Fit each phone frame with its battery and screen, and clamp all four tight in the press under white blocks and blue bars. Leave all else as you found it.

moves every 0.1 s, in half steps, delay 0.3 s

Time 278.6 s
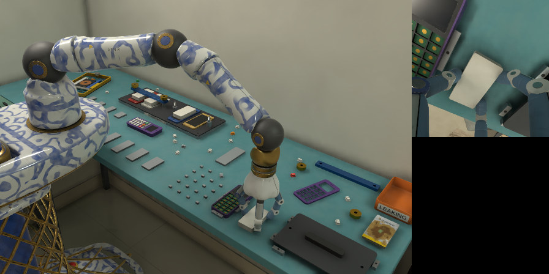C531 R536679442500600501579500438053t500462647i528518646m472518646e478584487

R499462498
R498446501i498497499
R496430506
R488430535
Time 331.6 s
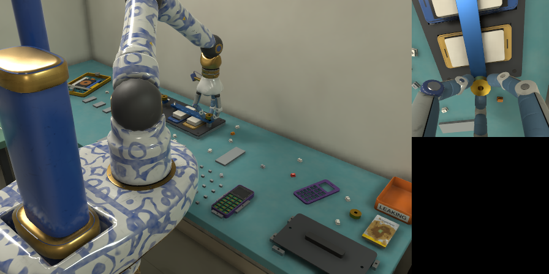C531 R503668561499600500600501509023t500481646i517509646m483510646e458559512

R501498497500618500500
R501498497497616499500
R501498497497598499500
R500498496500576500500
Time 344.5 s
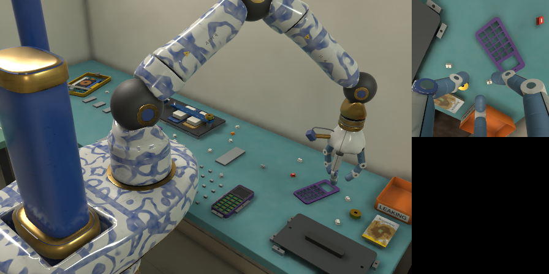C531 R591659460499600500555500583038t500473647i523513646m477513647e525550469

R507556492
R502536499
R500516500
hold
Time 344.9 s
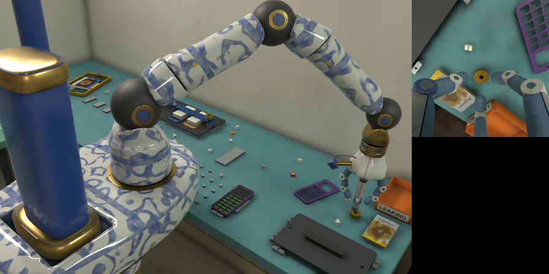C531 R600670449498600500544500590038t500473647i523513646m477513647e536560461

R498500501
hold
R501504502
R504512503
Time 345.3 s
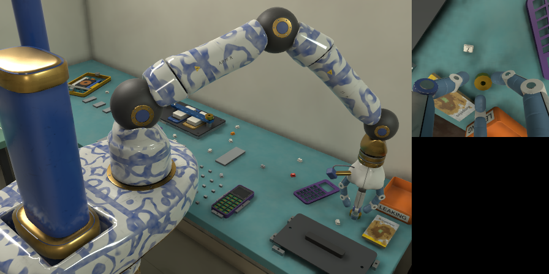C531 R601675448499600501543500590038t500473647i523513646m477513647e537563461

R504518505
R503518505498498501500
R503512505
R502508504
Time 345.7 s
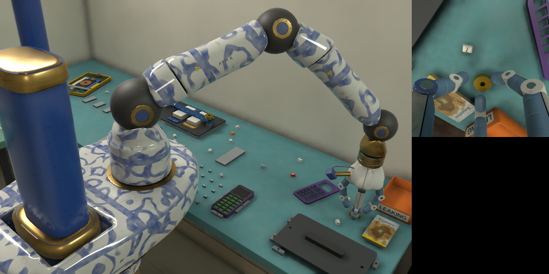C531 R601676449499600501543500590038t500473647i523513646m477513647e538564461

R501506502
hold
hold
Rt500503500i498499500m502499500
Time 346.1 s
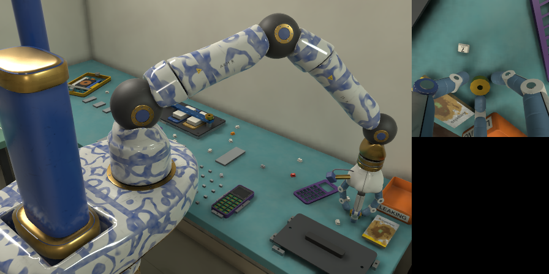C531 R601679450499600500542501591038t500473647i523513646m477513647e539566462

Rt500506500i496498500m504497500
Ri496498500m505497500
Rt500506500i496498500m505497500
Rt500506500i496498500m505497500
Rt500500499i496498500m500500499
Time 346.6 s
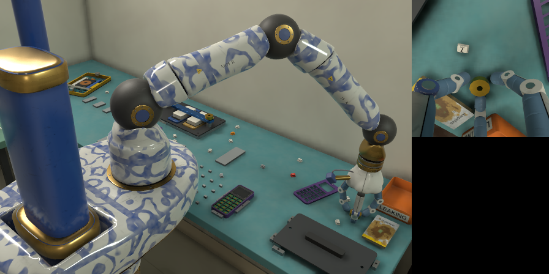C531 R601680450499600500542501591032t500477647i521512647m479512647e539567462

Rt500503498i497498499m504497498
Rt500507497i493495496m509494496
Rt500511496i489493494m514492494
Rt500511496i488493494
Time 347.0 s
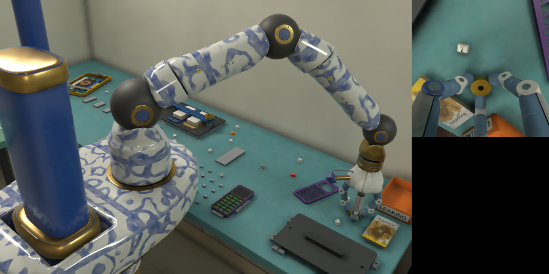C531 R601679450499600500542501591027t500479647i519511647m481511648e539567462

Ri488494494
Rm512492494
hold
hold
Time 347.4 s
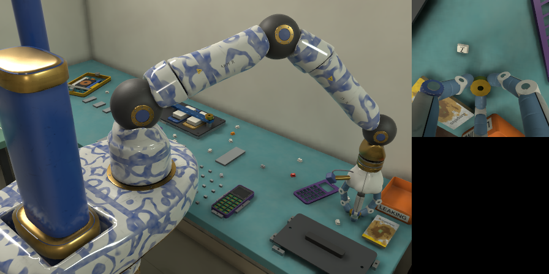C531 R601680450499600500542501591024t500480647i518510646m483511647e539567462

hold
R500498500t500509496i490495495m510493495
R500492500t500508497i491496496m509493496e496498506
R500484500t500507497m508494496e495492507
R500472500i492496496e489482505
R500458500m508494496
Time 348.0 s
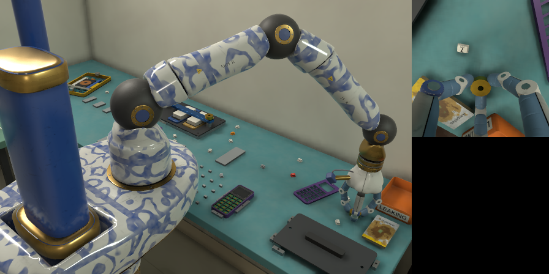C531 R601679450499600500542501591024t500480647i518510646m483511647e539567462

R497440504500494500500t500506498i493496497
R491428509500486500500m507494496
R467432533500470500500i493497497
R445444560500456500500
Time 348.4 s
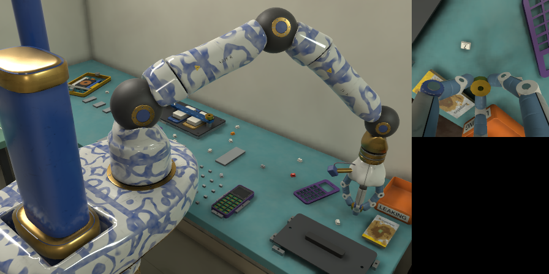C531 R601672450499600500542501591025t500480647i518510646m482511647e537564463

R429466579500448500500
R423486584499444503500
R419496586499444503500e449462531
R419498586501446502500e450468531
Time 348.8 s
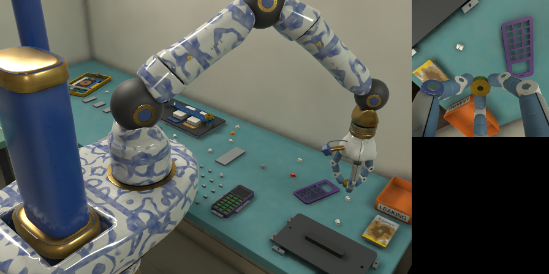C531 R593659459500600500518500598025t500480647i518511646m482510647e529551465

R419498586501446502500
R421500585501446502500
R422500586500446500500
R420500587500446500500i494496497m507496497
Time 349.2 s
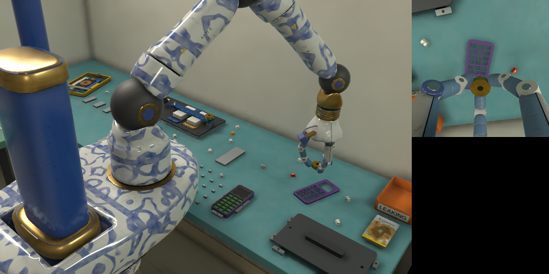C531 R574658479500600500473500596025t500480647i518511646m482510647e515540472

R421498585499446503500
R421498585499446503500
R421500585500446500500m507495497
R421500585500446500500e460494528
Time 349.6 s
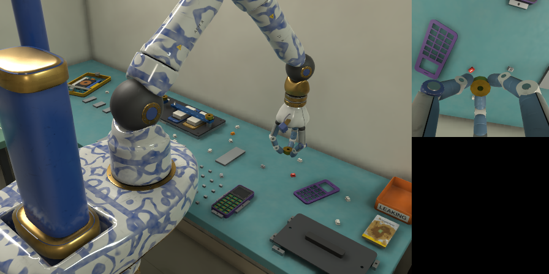C531 R557658497500600499437500578025t500480647i518510646m482511647e506536476

R420498583501446502500e463498529
R421500585501446502500
R421500585501448502500
R421500585501448502500
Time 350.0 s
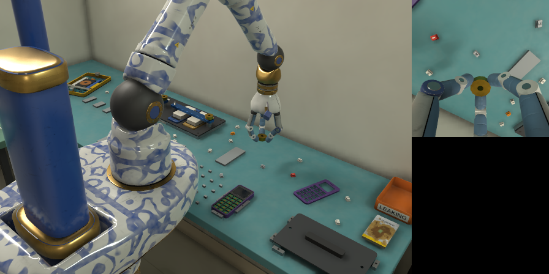C531 R540658515500600499412501547025t500480647i518510646m482511647e498535482

R419498586500446500500
R419498586500446500500
R421500585501446502500
R423500584503446501500e472520534
